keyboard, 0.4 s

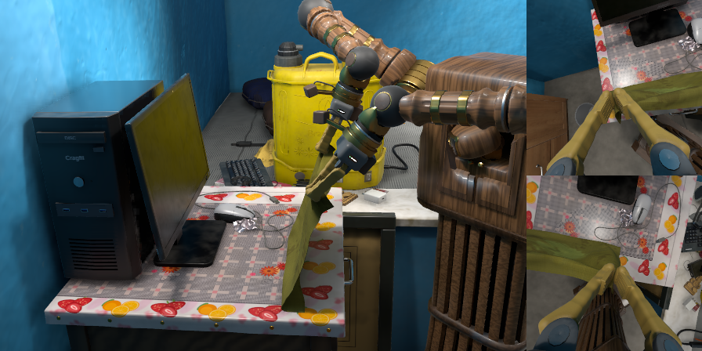R 122 410 1192, -40 91 7, 17 0 98, 1. L 80 409 931, -64 77 6, 10 0 100, 1. Camera 645, -2 37 93, 100 4 0

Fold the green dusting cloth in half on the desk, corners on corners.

R> d39 f12 s7 k1 l5 x1 L> d40 f12 s7 k1 l4 x1
